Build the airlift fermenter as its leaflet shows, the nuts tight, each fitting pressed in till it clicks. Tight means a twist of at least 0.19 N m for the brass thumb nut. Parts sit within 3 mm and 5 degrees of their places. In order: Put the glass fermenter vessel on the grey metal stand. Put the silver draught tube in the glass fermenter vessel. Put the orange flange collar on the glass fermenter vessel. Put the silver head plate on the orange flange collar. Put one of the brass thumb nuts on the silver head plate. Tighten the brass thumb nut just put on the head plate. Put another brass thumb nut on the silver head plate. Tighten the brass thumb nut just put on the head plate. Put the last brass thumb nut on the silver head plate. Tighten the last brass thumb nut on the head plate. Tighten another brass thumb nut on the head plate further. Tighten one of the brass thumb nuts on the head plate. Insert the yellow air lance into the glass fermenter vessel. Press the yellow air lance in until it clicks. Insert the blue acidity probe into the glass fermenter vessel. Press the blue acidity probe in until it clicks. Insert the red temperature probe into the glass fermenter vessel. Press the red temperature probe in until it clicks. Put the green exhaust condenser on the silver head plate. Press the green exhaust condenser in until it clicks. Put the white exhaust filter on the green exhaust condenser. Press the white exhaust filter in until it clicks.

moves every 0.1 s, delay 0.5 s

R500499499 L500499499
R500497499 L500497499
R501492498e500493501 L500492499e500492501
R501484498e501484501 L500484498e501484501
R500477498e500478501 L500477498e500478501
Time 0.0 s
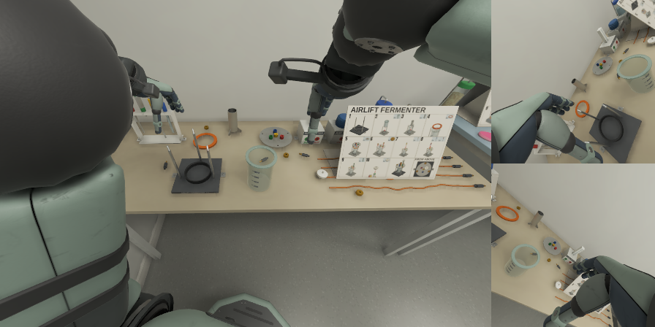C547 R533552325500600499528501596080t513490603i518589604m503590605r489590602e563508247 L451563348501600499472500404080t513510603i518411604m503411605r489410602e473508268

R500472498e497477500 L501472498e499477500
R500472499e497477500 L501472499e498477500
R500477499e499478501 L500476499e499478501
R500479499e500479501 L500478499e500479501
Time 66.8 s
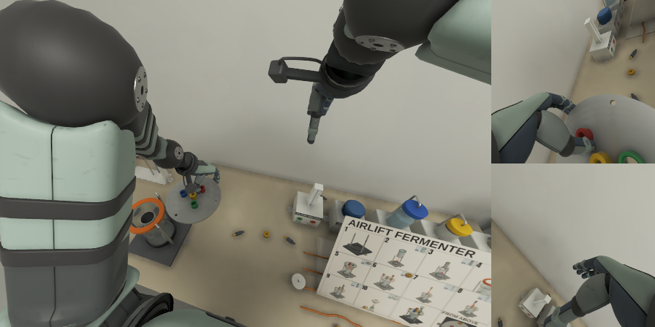C547 R533551325500600499528501596080t513490603i518589604m503590605r489590602e563507246 L467620336490599490433486428056t513494605i519425605m505426605r492464547e466514286

L486493497499489502500e500500497
L487493496498490501500e500501498
L492493497498494501500e501501499
Le502502501
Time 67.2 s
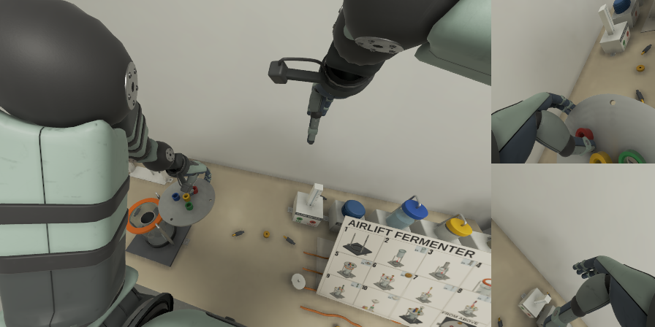C547 R533551325500600499528501596080t513490603i518589604m503590605r489590602e563507247 L460619335492599488445486418056t514494605i519425605m505426605r492463547e465512285

hold
hold
hold
hold
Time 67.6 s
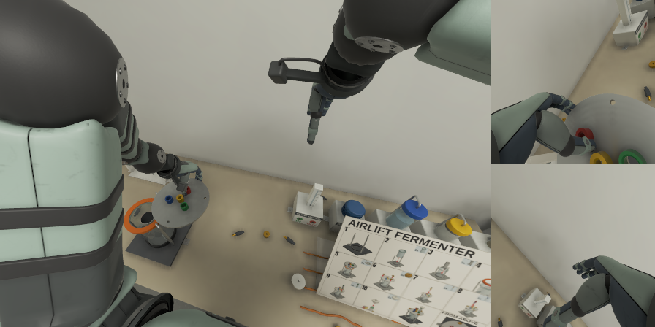C547 R533552325500600499528501596080t513490603i518589604m503590605r489590602e563507247 L454618335494599487457486411056t514494605i519425605m505426605r492463547e464511283

L503495497t503447478
hold
hold
hold
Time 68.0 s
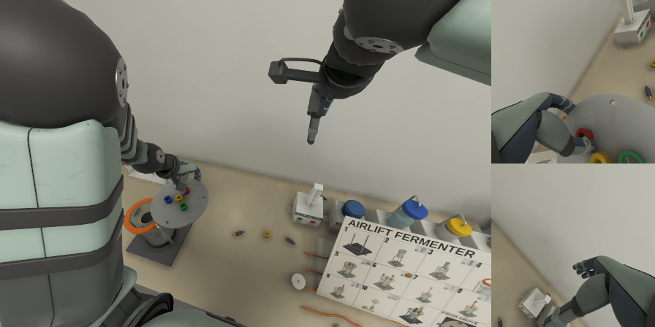C547 R533552325500600499528501596080t513490603i518589604m503590605r489590602e563507246 L454618335494599487457486411056t514494605i519425605m505426605r492463547e464511283

hold
L495495498498495501500
L489494497498491501500
L485493496498489501500
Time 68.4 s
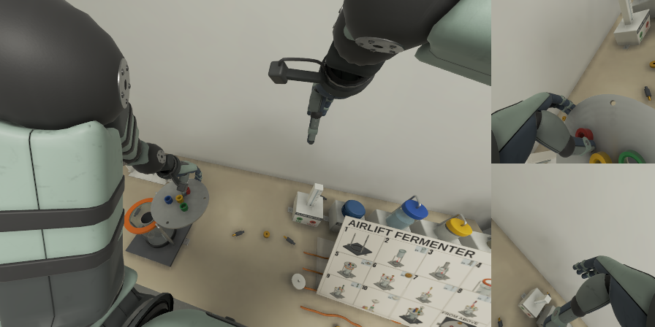C547 R533552325500600499528501596080t513490603i518589604m503590605r489590602e563507247 L455618334493599487458486411056t513494605i519425605m505426605r492463547e464511283

L485492496498490501500
L486493497498490501500
L486493497498489501500
L486493497498489501500
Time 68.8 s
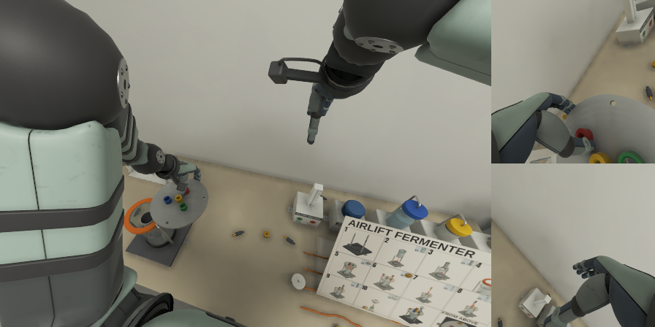C547 R533552325500600499528501596080t513490603i518589604m503590605r489590602e563507246 L453618334494599487462486409056t513494605i519425605m505426605r492463547e464511283

L486493496498489501500
L486493496498490501500
L486493496498490501500
L486492497498489501500
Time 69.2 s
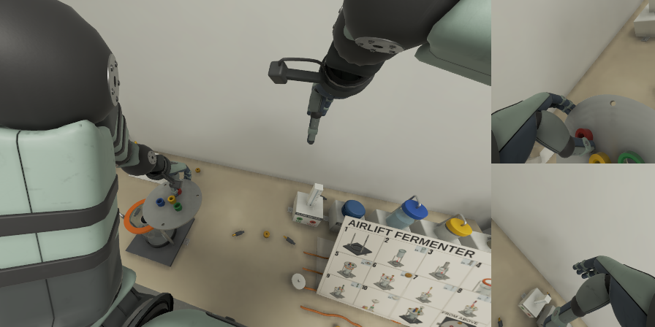C547 R533552325500600499528501596080t513490603i518589604m503590605r489590602e563507247 L447616334496599486476486404056t513494605i519426605m505426605r492463547e463510282

L486493497498489501500
L486493497498490500500t503447479m500532490
L486493496498490500500
L486493496498489500500
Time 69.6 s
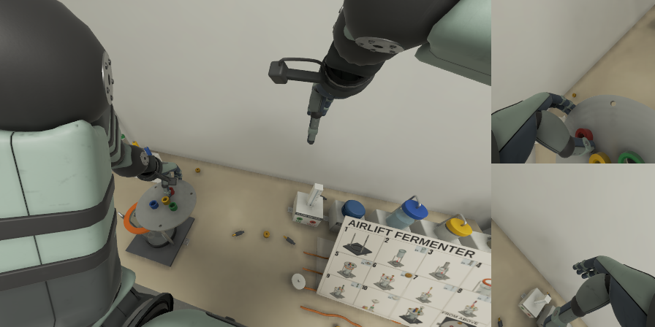C547 R533552325500600499528501596080t513490603i518589604m503590605r489590602e563507247 L441615333498599486491486401056t513494604i519426605m505426605r492463547e463510281

L486493496498489500500
L486493497498490500500e502503503
L486493497498490500500e502503503
L486493497498489500500e501502502
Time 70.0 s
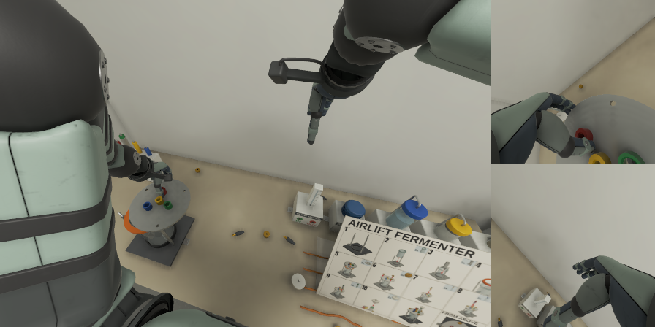C547 R533552325500600499528501596080t513490603i518589604m503590605r489590602e563507247 L434614332500599485506485401056t512494604i519426605m505426605r492463547e462510280

L486492496498489500500e499502500
L486492496498490500500
L486492496498490500500
L487493497498489500500
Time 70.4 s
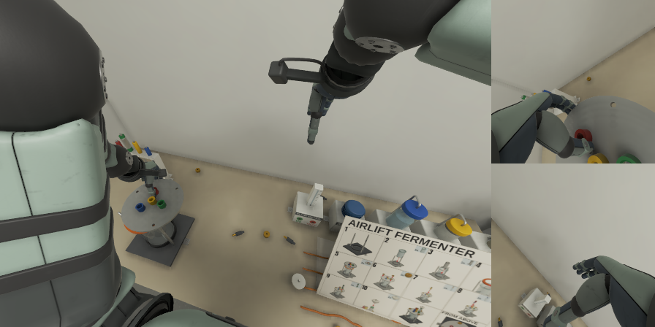C547 R533552325500600499528501596080t513490603i518589604m503590605r489590602e563507247 L428613331503599486521486403056t510494604i519426605m505425605r492463547e462510280

L487494497497489500500
L487494497498489500500
L487494496498490499500t507447479
L488495496498490499500
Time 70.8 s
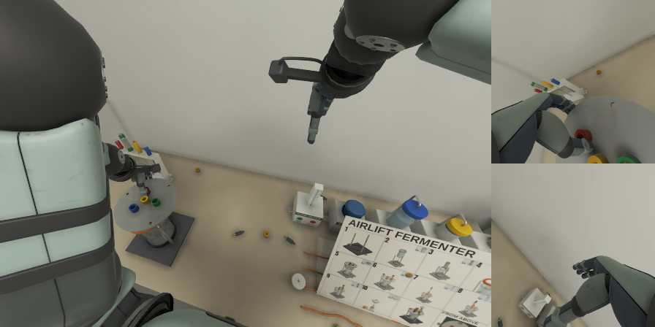C547 R533551325500600499528501596080t513490603i518589604m503590605r489590602e563507247 L422612331504599486536486408056t510494604i519426605m505425605r492463547e462510280

L489497497498489499500
L490498497498489499500
L491499497498490499500
L491501497498491499500
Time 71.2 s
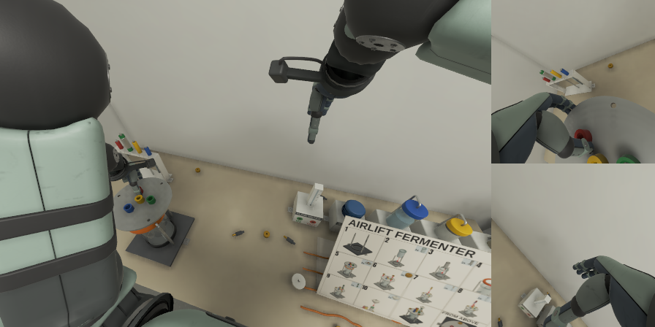C547 R533551325500600499528501596080t513490603i518589604m503590605r489590602e563507246 L416611330506599487550486415056t510494604i519426605m505425605r492463547e462510281

L491504497499492499500
L490510497499495499500
L491516497
L494517497
